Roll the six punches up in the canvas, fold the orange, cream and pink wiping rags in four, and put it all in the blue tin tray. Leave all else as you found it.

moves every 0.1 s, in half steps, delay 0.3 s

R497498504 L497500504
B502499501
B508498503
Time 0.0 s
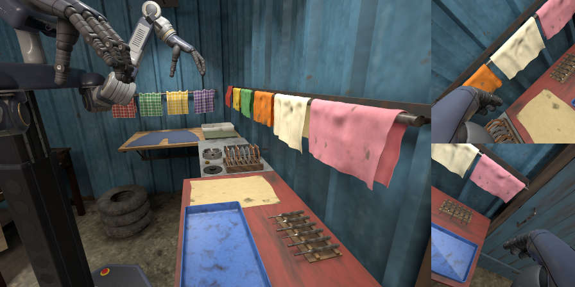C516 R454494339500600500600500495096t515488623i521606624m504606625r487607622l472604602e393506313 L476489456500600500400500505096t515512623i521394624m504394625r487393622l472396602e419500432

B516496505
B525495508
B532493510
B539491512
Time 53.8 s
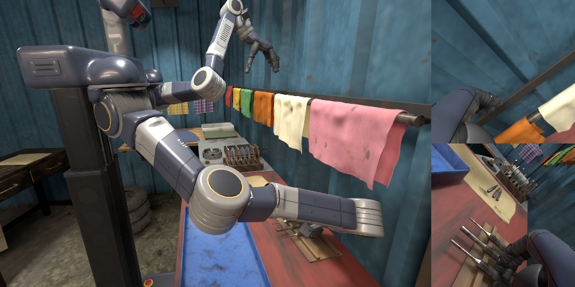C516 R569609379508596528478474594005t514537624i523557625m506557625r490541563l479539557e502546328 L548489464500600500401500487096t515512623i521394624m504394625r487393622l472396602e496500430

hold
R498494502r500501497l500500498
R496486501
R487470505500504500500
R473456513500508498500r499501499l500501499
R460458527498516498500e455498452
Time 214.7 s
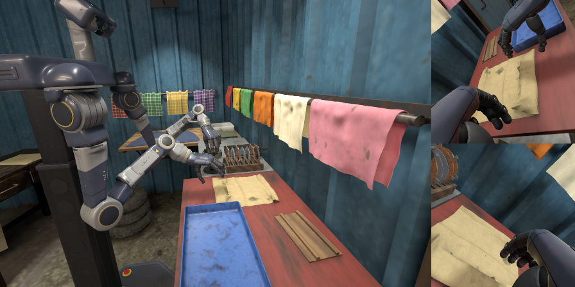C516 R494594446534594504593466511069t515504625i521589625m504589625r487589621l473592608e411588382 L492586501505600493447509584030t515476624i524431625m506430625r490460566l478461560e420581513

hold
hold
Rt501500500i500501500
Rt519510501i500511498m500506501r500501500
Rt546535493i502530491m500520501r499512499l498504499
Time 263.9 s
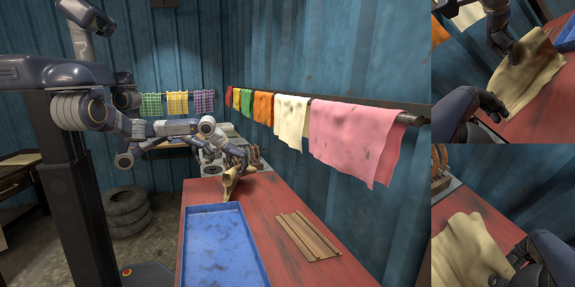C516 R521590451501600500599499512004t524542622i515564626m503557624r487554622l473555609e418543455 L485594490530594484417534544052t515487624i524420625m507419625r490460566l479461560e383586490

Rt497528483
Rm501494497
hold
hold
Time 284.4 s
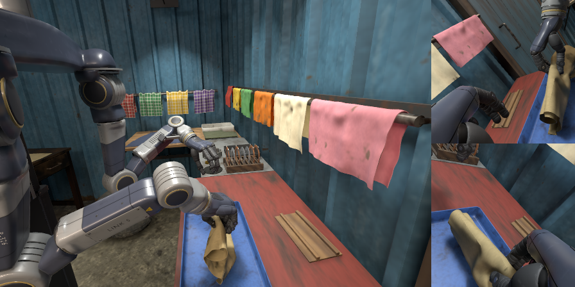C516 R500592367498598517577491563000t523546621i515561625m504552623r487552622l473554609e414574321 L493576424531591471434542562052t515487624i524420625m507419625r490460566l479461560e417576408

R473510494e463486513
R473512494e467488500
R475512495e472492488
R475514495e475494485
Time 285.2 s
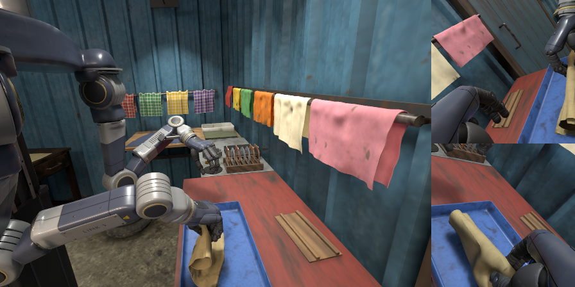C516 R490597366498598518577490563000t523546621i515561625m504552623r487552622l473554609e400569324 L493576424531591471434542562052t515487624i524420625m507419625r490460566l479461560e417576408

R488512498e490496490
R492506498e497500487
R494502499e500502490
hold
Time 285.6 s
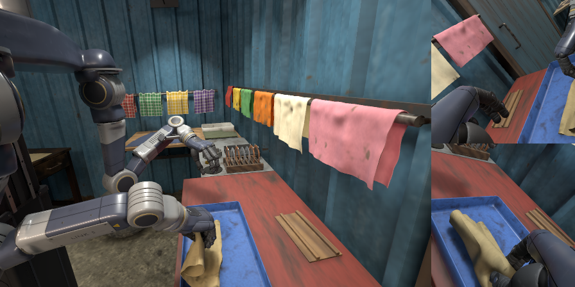C516 R486602366498598518577490563000t523546621i515561625m504552623r487552622l473554609e394567320 L493576424531591471434542562052t515487624i524420625m507419625r490460566l479461560e417576408

hold
hold
hold
R500496498500500502500
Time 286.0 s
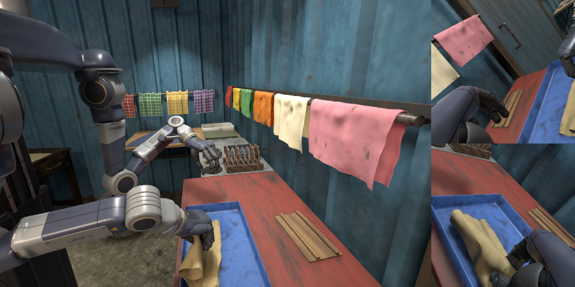C516 R485603366498598518577490563000t523546621i515561625m504552623r487552622l473554609e394567319 L493576424531591471434542562052t515487624i524420625m507419625r490460566l479461560e417576408

R502496498499500504500
R504496501500500508500
R506498501500500512500
R510498500499500516500
R510498500498500518500
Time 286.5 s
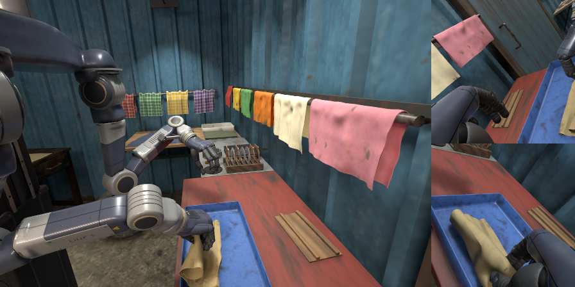C516 R485603366496598517577492563000t523546621i515561625m504552623r487552622l473554609e396568318 L493576424531591471434542562052t515487624i524420625m507419625r490460566l479461560e417576408

R510496500498500518500
R510498500498500518500
R512498500498500520500
R512500500498500520500
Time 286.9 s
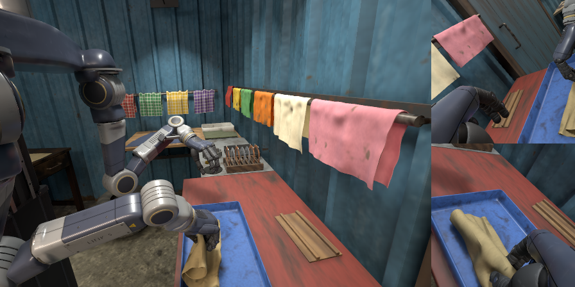C516 R487603366485598516577502564000t523546621i515561625m504552623r487552622l473554609e406572315 L493576424531591471434542562052t515487624i524420625m507419625r490460566l479461560e417576408

R510500500498500518500
R510500500498500518500
R512498500498500518500
R512500500498500518500
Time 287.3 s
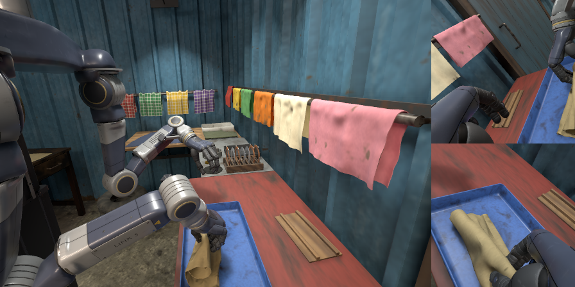C516 R489603366470595514576514563000t523546621i515561625m504552623r487552622l473554609e421576307 L493576424531591471434542562052t515487624i524420625m507419625r490460566l479461560e417576408

R510502502498500518500
R510502500498500518500
R512502500498502518500
R512502500498500520500
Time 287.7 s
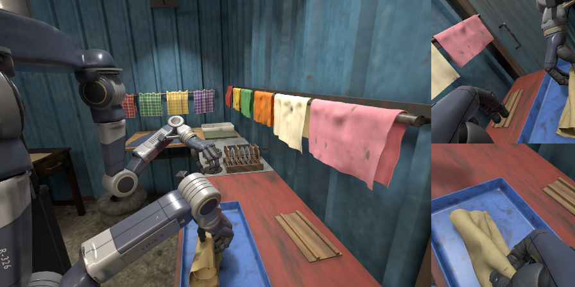C516 R491604367457590512573526563000t523546621i515561625m504553623r487552622l473554609e435576300 L493576424531591471434542562052t515487624i524420625m507419625r490460566l479461560e417576408

R510502500498500520500
R512502500498500518500
R510504502499500516500
R508502502499500514500
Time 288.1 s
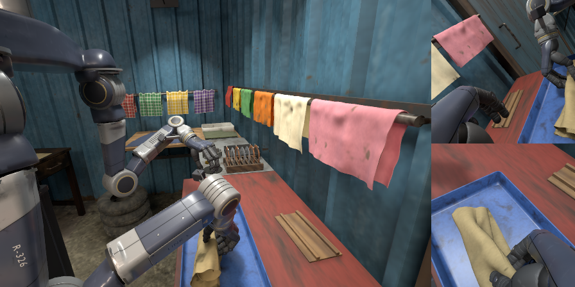C516 R494605367444582511568538563000t524546621i515561625m504553623r487552622l473554609e447573296 L493576424531591471434542562052t515487624i524420625m507419625r490460566l479461560e417576408

R504500499498502510500
R502500498499502504500
R500498500500500502500
hold
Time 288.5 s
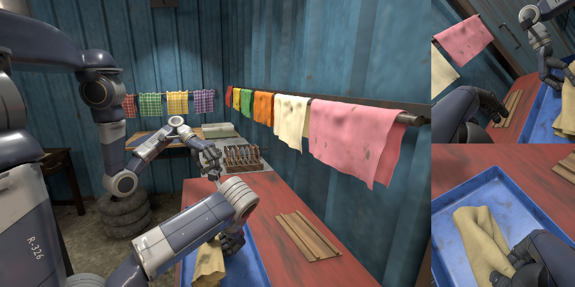C516 R496606367434575510563547562000t524546621i515561625m504553624r487552622l473554609e455571296 L493576424531591471434542562052t515487624i524420625m507419625r490460566l479461560e417576408

hold
hold
hold
hold
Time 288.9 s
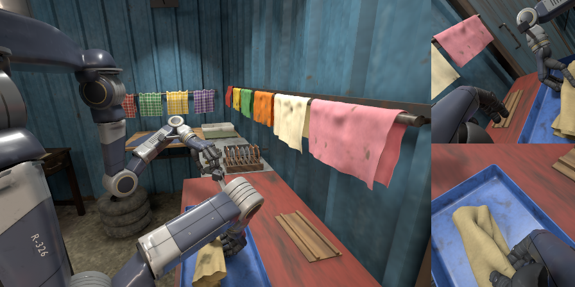C516 R496606367432573509562549561000t524546621i515561625m504553624r487552622l473554609e457570296 L493576424531591471434542562052t515487624i524420625m507419625r490460566l479461560e417576408

R498500498
R498502498
R498502500
R498502500t499527485i504476491
R498500500t497519490i504480493m500497498r500502500l499502500
R498496500t493501499i503490497m500503500r500506500l500506500
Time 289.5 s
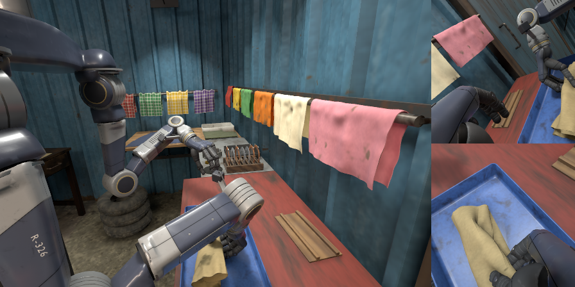C516 R496606367432573509562549561000t524546621i515561625m504553624r487552622l473554609e456570296 L493576424531591471434542562052t515487624i524420625m507419625r490460566l479461560e417576408

R498494500t490487502i500502499m500509501r500511500l500511500
R498494500t491488503i501500500m500507502r500507500l500506500
R500494500t493482502i501507500m500511502r500509500l500510500
R498494500t496489501i500503500m500504501r500504500l500504500
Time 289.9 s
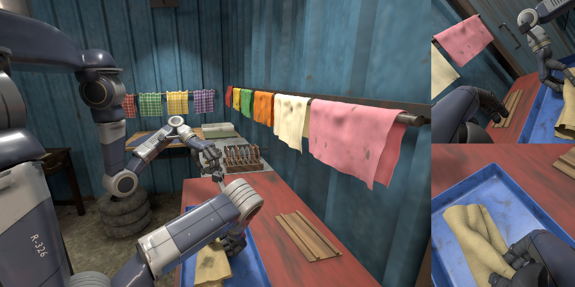C516 R496606367432573509562549561001t522542622i520561626m504555624r487555622l473557609e456570296 L493576424531591471434542562052t515487624i524420625m507419625r490460566l479461560e417576408

R498496498t499491500i500508499m500508500r500508500l500509500
R498496498t501500500i500502500m500501500r500503500l500502500
Rt502496500i500506500m500507500r500508500l500507500
R498496500t501499499i500502500m500503499r500504500l500503500
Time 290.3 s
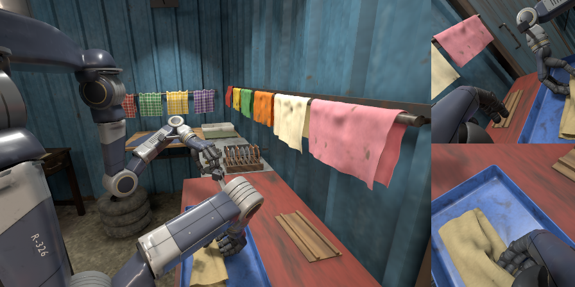C516 R496605367432573509562549561027t513525625i521567625m504566626r487566622l473568609e457570296 L493576424531591471434542562052t515487624i524420625m507419625r490460566l479461560e417576408

R498496500t501493500i500506500m500509499r500507500l500508500
R498496500t500498500i500502500m500503500r500502500l500502500
R498496500t500493500i500507500m500506500r500507500l500507500
hold
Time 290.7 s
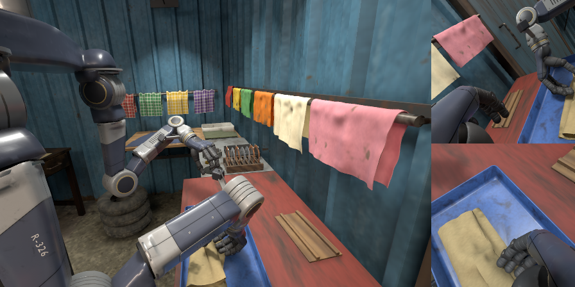C516 R496605367432573509562549561034t515523624i521571625m504572625r487572622l473574609e457570296 L493576424531591471434542562052t515487624i524420625m507419625r490460566l479461560e417576408

hold
hold
hold
hold
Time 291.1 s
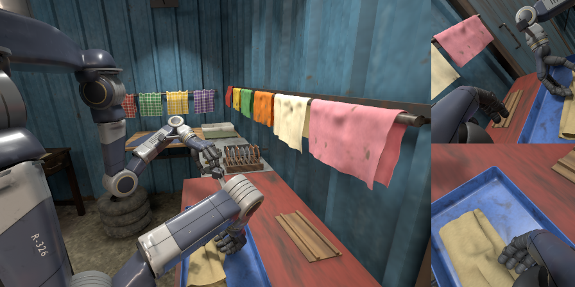C516 R496604367432573509562549561047t515516624i521578625m504578625r487578622l473581610e457570296 L493576424531591471434542562052t515487624i524420625m507419625r490460566l479461560e417576408

hold
Rr500502499
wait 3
R502494500
R506488501500500498500t500498500i500502500m500502500r500503501l500502500
R510480502497502493500
R512472502494504489500t500496500i500504500m500504500r500503500l500504500
R508472502491506482500t500496500i500504500m500504500r500503500l500504500e507494493
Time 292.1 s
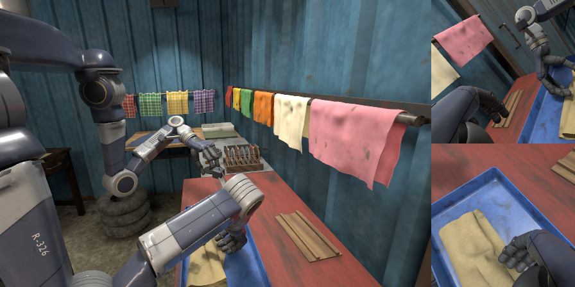C516 R497603367433573509562549561049t515515624i521579625m504579625r487581621l473582610e458570296 L493576424531591471434542562052t515487624i524420625m507419625r490460566l479461560e417576408

R502476500490510480500
R498484500490512480500t500495500i500504500m500505500r500504500l500502500
R492490498490512480500m500503500l500502500
R492492498492514480500t501494500i500506500m500506500r500505500l500505499
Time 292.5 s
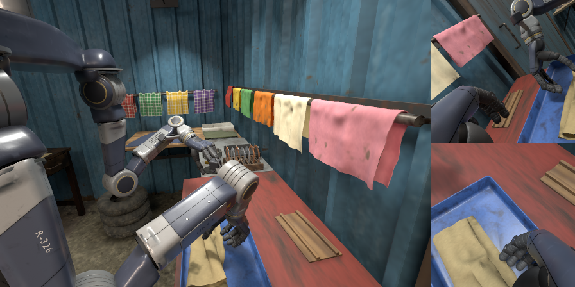C516 R499598368443582508571544555058t515511624i521584625m504584625r487584622l473587610e459569295 L493576424531591471434542562052t515487624i524420625m507419625r490460566l479461560e417576408

R490494500492514480500t501497500i500503500m500503500r500503500l500503499
R490494500492514480500t500494500i500506500m500506500r500506500l500505498
R490496500492516480500t500496500i500503500m500503500r500504500l500504499
R490496500492516480500t500494500i500506500m500506500r500506500l499506497
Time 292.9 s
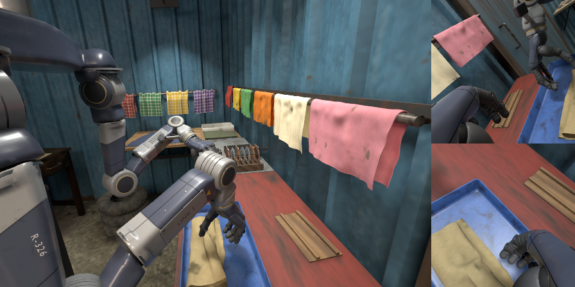C516 R499597368457590507582536544069t515505624i521589625m504589625r487589622l473590609e454571296 L493576424531591471434542562052t515487624i524420625m507419625r490460566l479461560e417576408

R488496500491516482500i500503500m500503500r500503500l499504498
R486496499491516482500t500494500i500506500m500506500r500506500l499505498
R488498500492514480500r500504500l500501500
R487498502492514480500t500494500i500506500m500506500r500506500l500503499
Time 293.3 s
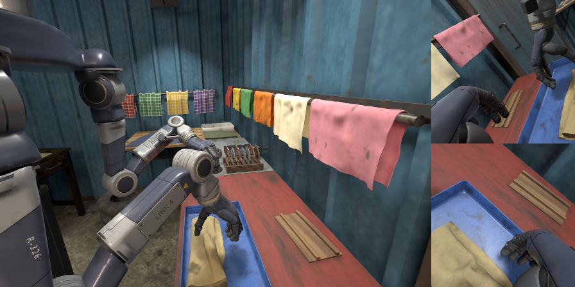C516 R498596368470595506590527533079t515500624i521594626m504594625r487595622l473595607e449573297 L493576424531591471434542562052t515487624i524420625m507419625r490460566l479461560e417576408

R487498502491516482500i500503500l500503498
R488498500493514482500t500496499i500504499m500505500r500505500l500505497
R490498500495512485500t500497499m500504500l500504498
R492500500496508489500
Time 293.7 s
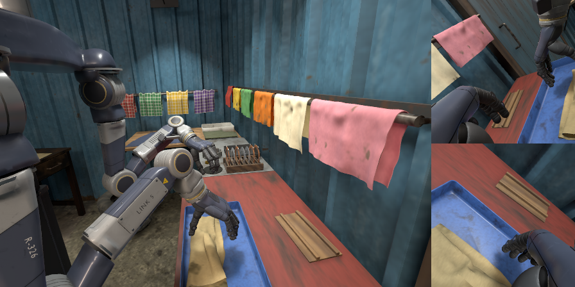C516 R496596368484599503597515521093t515493624i521601626m504600625r487601622l472598605e442575299 L493576424531591471434542562052t515487624i524420625m507419625r490460566l479461560e417576408

R494500499497504495500
R496500499498502498500
hold
hold
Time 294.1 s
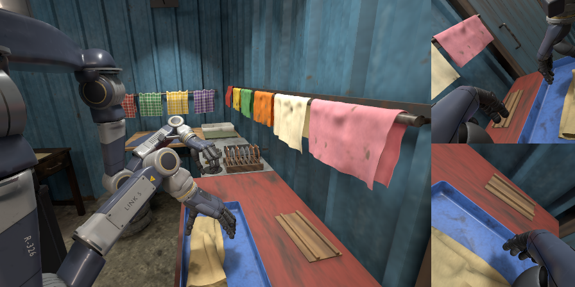C516 R494596368494600500599506513096t515490623i521604625m504604625r487604622l472603603e438575301 L493576424531591471434542562052t515487624i524420625m507419625r490460566l479461560e417576408

hold
R497502495i500501500r500501500l500501500
R497508493501500496500t500499500i500502500m500501500r500502500l500501499
R493516493501500494500
R491520492502500492500t500499500m500502500
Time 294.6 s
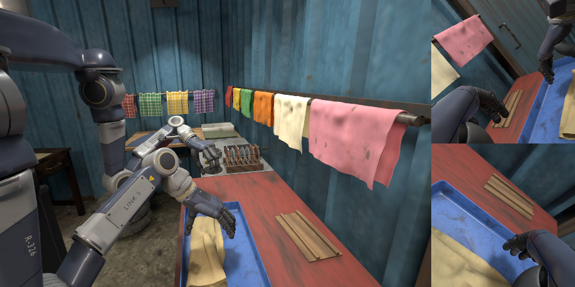C516 R494596368495600500599505512096t515489623i521604625m504604625r487604622l472603603e438575301 L493576424531591471434542562052t515487624i524420625m507419625r490460566l479461560e417576408

R493524494500500492500l499503498e403496537
R495530495500500492500e415490536
R496532497e438490524
R496532497501500496500
